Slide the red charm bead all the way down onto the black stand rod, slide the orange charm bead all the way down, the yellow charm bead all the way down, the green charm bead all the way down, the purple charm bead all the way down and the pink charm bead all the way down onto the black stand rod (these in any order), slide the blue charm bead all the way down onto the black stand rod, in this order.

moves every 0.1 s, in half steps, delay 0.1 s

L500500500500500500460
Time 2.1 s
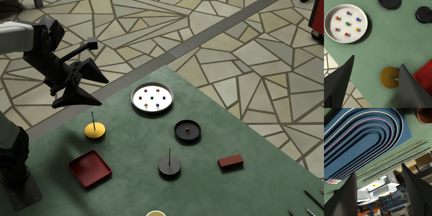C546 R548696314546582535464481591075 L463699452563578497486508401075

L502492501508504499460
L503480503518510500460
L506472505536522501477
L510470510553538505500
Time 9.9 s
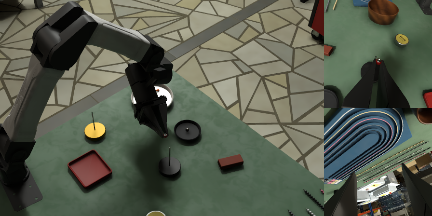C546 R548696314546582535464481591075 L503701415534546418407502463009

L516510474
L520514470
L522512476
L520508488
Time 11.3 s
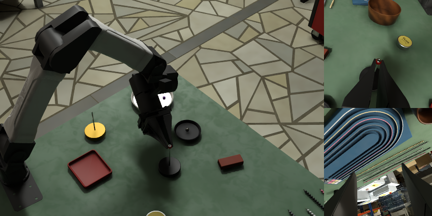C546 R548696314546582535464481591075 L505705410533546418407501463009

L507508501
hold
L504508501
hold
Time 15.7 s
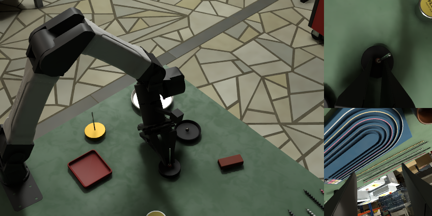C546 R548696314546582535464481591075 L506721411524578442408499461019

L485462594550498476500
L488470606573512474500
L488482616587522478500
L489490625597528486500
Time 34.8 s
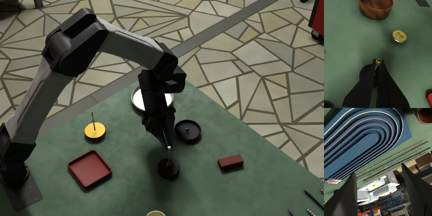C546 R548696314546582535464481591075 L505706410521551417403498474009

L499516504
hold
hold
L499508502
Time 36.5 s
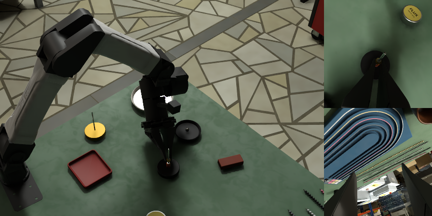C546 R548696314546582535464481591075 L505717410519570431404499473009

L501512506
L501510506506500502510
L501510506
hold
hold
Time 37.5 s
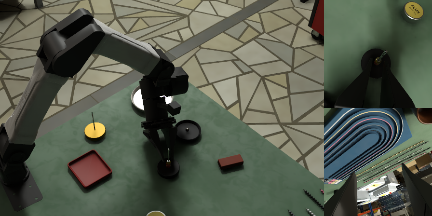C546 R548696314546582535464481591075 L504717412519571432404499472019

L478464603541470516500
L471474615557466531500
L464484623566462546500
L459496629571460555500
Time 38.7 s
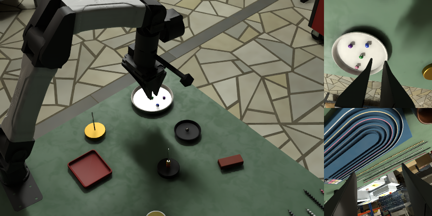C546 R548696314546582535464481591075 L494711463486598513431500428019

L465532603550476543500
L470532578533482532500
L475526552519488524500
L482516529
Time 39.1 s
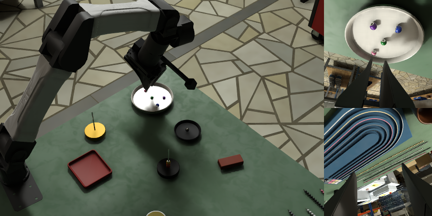C546 R548696314546582535464481591075 L491716477465589531439504421019

hold
L489504507
hold
hold
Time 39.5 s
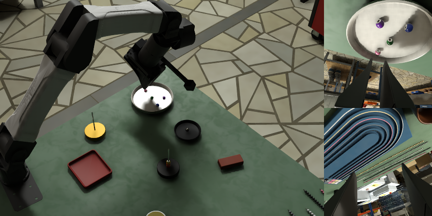C546 R548696314546582535464481591075 L489718479461586532440503420019

hold
L495514509
L493524515
L495532516
L497532513
L500526510503500500500
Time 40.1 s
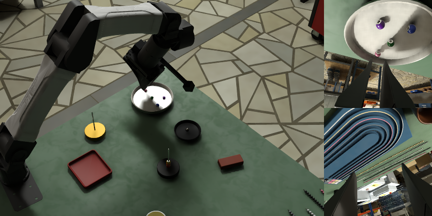C546 R548696314546582535464481591075 L488720480460586532441502419019

L502518507
L502512507
hold
hold
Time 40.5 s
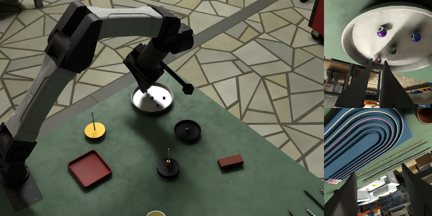C546 R548696314546582535464481591075 L488723480460586532441503419019

hold
L499504504502500501481
hold
L497502503
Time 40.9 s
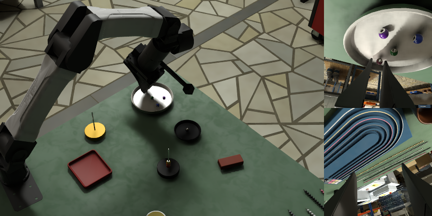C546 R548696314546582535464481591075 L488723481461586532441503419009

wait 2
L497498500
L498484493497502495500
L500468482489504486500
L507454459469510472500
L517450434450516460500
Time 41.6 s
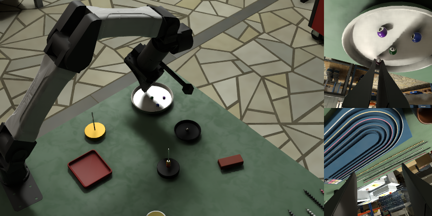C546 R548696314546582535464481591075 L488722480461587532441503419009

L525456409434524451500
L531460386425532447500
L540456372423538442500
L546450365424542441500
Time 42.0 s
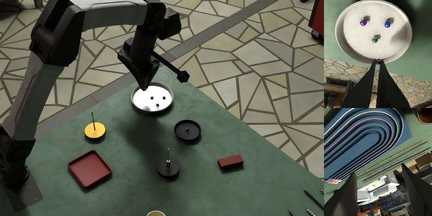C546 R548696314546582535464481591075 L489715472480597513436497423009

L548444359427544438500
L548440353428544439500
L546438352430544438500
L543436355428542436500
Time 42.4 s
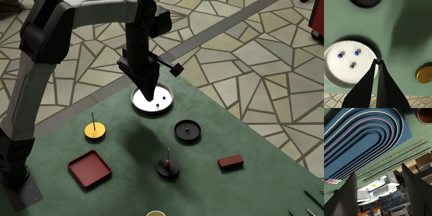C546 R548696314546582535464481591075 L493709454504598481422491438009

L540436359428540436500
L536438364425536437500
L534446373424532441500
L532460379426528448500
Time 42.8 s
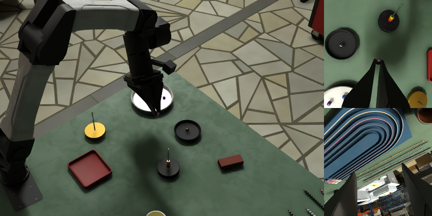C546 R548696314546582535464481591075 L498703435521584449410496456009

L528480386433526461500
L525494394445522473500
L520502418460518483500
L514504445474512491500
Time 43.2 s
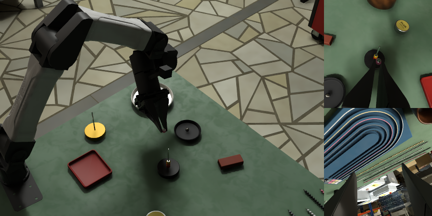C546 R548696314546582535464481591075 L502702417524559423405500470009

L511502470484506495500
hold
hold
hold
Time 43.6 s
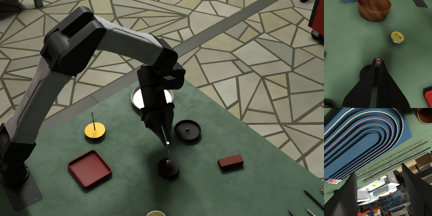C546 R548696314546582535464481591075 L504703411521551416403500475009

L501494498
hold
L501496498
L504506495
L505514491
L506518492
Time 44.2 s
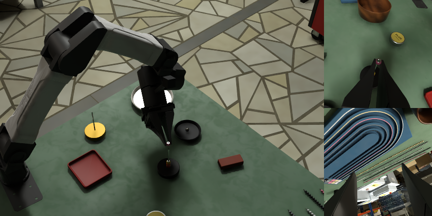C546 R548696314546582535464481591075 L504703410521550416403500475009

L508518494
hold
hold
hold
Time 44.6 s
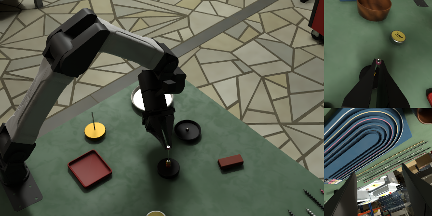C546 R548696314546582535464481591075 L504706409521550416403500476009

hold
L504500498
L505500497
L505504497
L505510497497498500500
hold
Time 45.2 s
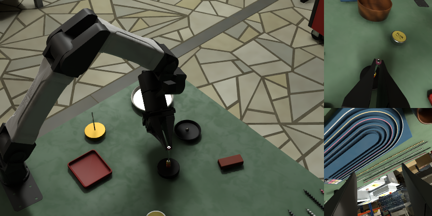C546 R548696314546582535464481591075 L505706409522549416403501476009

hold
hold
hold
L505516507510498503508
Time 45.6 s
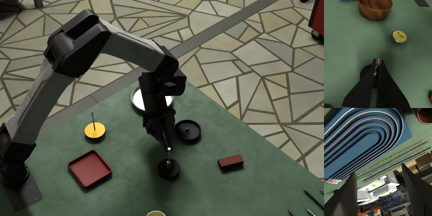C546 R548696314546582535464481591075 L505707409522549416403500476009

L506530512523498506500
L506542515532496508500
L506548518541496507508
L504550514541498507500
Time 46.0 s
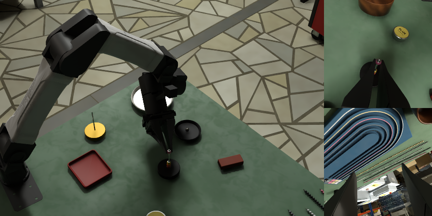C546 R548696314546582535464481591075 L505709409521555419403500475009

L502548510538498508500
L501544506529500506500
L499538504521500506500
L499530504
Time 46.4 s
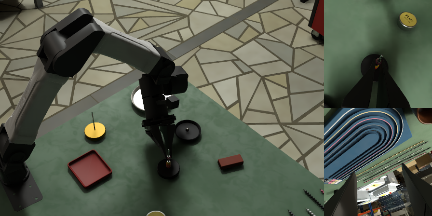C546 R548696314546582535464481591075 L505714409519566428403501475009

hold
hold
hold
L499508504504500501510
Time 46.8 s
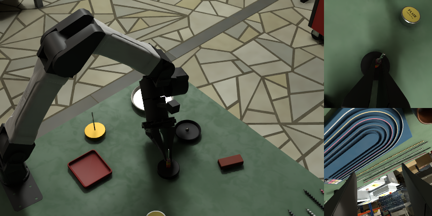C546 R548696314546582535464481591075 L505716410519568430403500475009

hold
hold
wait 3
L495488522505494497500
L492474542509490492500
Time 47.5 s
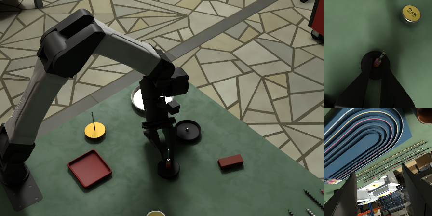C546 R548696314546582535464481591075 L505717410519569430403501475019

L490462566521498474500
L491464581535510457500
L491476581548528444500
L494488577559542437500
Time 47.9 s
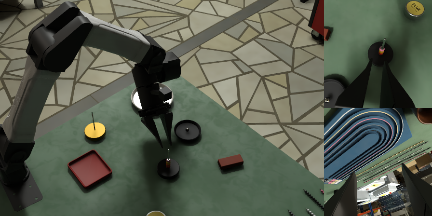C546 R548696314546582535464481591075 L503711419529572437405514472019

L498496576567552436500
L499500574571556439500
L501502575575560443500
L502504579578562445500
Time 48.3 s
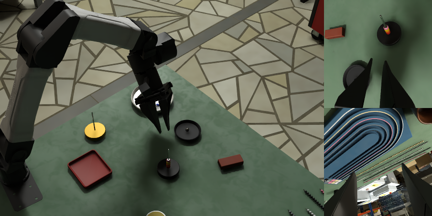C546 R548696314546582535464481591075 L503709429539578451410544499019

L500506585580562449500
L500506592582562453500
L500506598584564457500
L502506599586566461500
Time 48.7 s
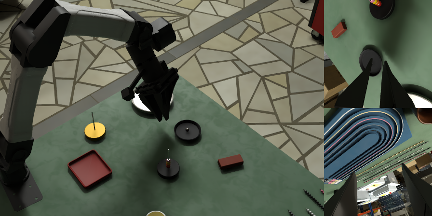C546 R548696314546582535464481591075 L503709439547582467428557538019

L502506602586566467500
L503504603588568471500
L505506602589570477500
L507506599588570481500
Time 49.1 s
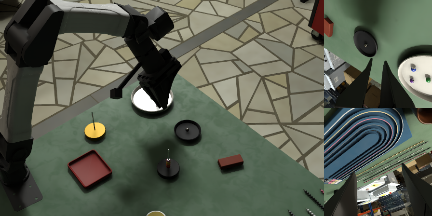C546 R548696314546582535464481591075 L502710452552583483452546575019

L505506595585570487500
L505508589580566493500
L503518582568556499500
L502526574554544503500
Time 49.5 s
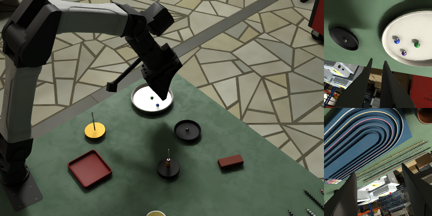C546 R548696314546582535464481591075 L503711463554584496481516597019

L503532559537530505500
L504532542522520505500
L504522529
L505512519507506501500
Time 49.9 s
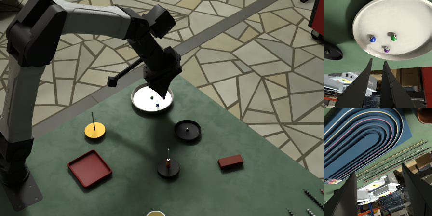C546 R548696314546582535464481591075 L503716470552585502496500600019

hold
L502502510
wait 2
L504510508
L504522511
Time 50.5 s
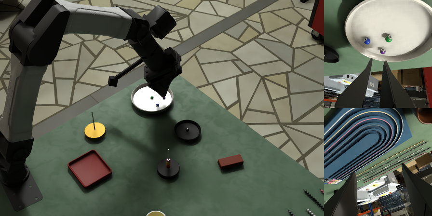C546 R548696314546582535464481591075 L503717471552585503497499600019

L504530511
L503532513
L504526511
L507520511
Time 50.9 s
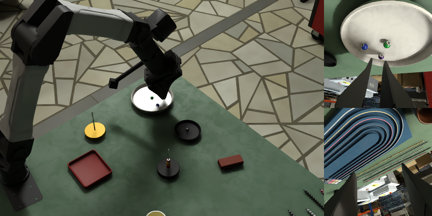C546 R548696314546582535464481591075 L503720471552586502497499600019

hold
hold
hold
hold
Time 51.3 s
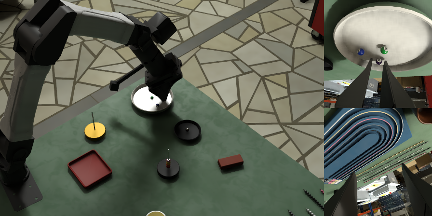C546 R548696314546582535464481591075 L503722472552585503497498600019

L499504504503500500481
hold
hold
L501504506
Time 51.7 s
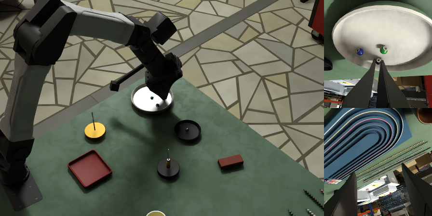C546 R548696314546582535464481591075 L503722472552585503497498600009

hold
L500502503500500500500
L500486497497494497500
L499470489488486496500
L498456470469472493500
L498448452448458494500
L497450433430448497500
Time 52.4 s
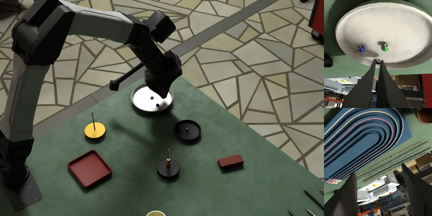C546 R548696314546582535464481591075 L503720472554584503493500600009

L496454419419442501500
L495456405411440508500
L495456393407440512500
L498454388405442518500
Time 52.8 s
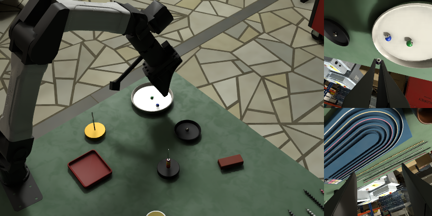C546 R548696314546582535464481591075 L504713465556582492471529591009

L501454385406444524500
L503452386406448529500
L501454385405450534500
L500454386408452541500
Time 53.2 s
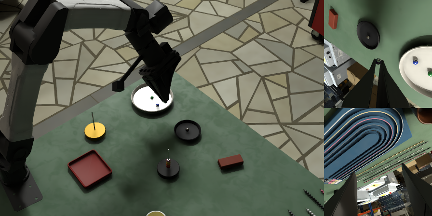C546 R548696314546582535464481591075 L504707452555579474448557564009

L498456388409452545500
L499458393410454550500
L501460400412456555500
L500464408412456560500
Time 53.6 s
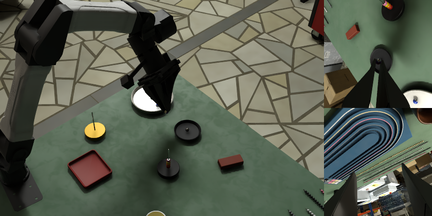C546 R548696314546582535464481591075 L505703437549574454428564527009

L500466415417458564500
L499470416420462566500
L499478419427468567500
L498490421438476563500
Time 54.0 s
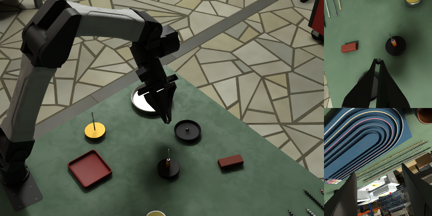C546 R548696314546582535464481591075 L505699425540566436411545492009

L498500426450486555500
L500508440464492541500
L502512460476496527500
L502510476485498516500
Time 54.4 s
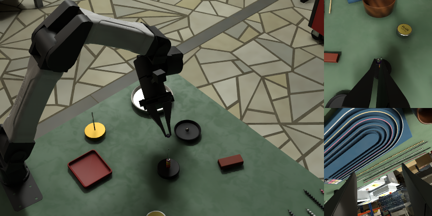C546 R548696314546582535464481591075 L504700414528557423404516477009

L503506487490498510500
hold
hold
hold
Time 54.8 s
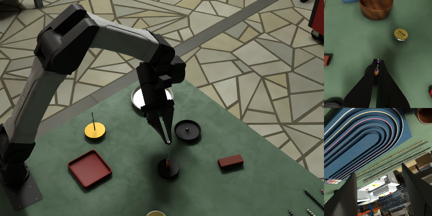C546 R548696314546582535464481591075 L505702411525555420403509477009

L504506493
L506514489
L504520488
L506518492
